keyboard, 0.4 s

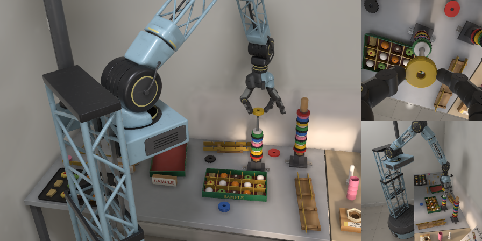R 279 923 1607, 0 100 -1, 100 0 7, 44, tips 0 -36 175, 30 95 176, 0 31 178, -30 96 176. Base. Camera 2009, -3 51 86, 100 6 0

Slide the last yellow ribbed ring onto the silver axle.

> f25 w4 x15
